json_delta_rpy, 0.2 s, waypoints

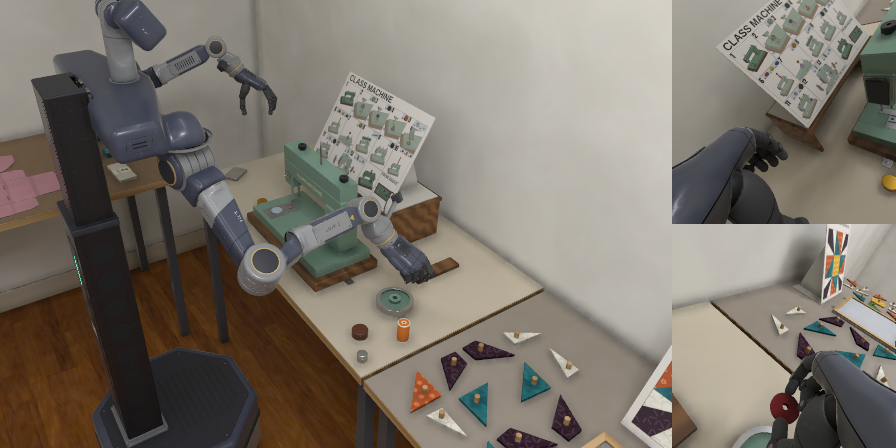R 539 -495 888, 28 10 -95, 35 -94 0, 16, tips 16 25 107, 17 68 108, 6 44 65, -10 42 58, -22 41 52. L 504 299 1052, -3 -11 -99, -86 50 -3, 69, tips 15 -5 124, 21 -89 126, 4 -89 126, -13 -89 122, -27 -89 109. Base. Camera -303 -1429 1879, 45 70 -56, 84 -54 1

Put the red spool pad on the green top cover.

{"right": {"position": {"x": -10.0, "y": 75.2, "z": 64.7}, "rotation": {"roll": -0.1, "pitch": -0.7, "yaw": 16.6}, "grip": 0.02, "thumb": {"thumb_x": 0.3, "thumb_y": 4.1, "thumb_z": -1.2}, "index": {"index_x": 0.9, "index_y": -2.9, "index_z": -1.0}, "middle": {"middle_x": 0.0, "middle_y": 0.1, "middle_z": 0.0}, "ring": {"ring_x": 0.7, "ring_y": -1.1, "ring_z": 1.2}, "little": {"little_x": 0.8, "little_y": -1.0, "little_z": 0.5}}, "left": {"position": {"x": 0.4, "y": 0.2, "z": -0.4}, "thumb": {"thumb_x": 0.0, "thumb_y": -0.3, "thumb_z": 0.0}, "index": {"index_x": 0.0, "index_y": -0.3, "index_z": -0.1}, "middle": {"middle_x": 0.0, "middle_y": -0.4, "middle_z": -0.1}, "ring": {"ring_x": 0.0, "ring_y": -0.7, "ring_z": -0.1}, "little": {"little_x": 0.0, "little_y": 0.7, "little_z": 0.0}}, "base": {"forward": -0.2, "left": 0.0, "turn_left": 0.0}}
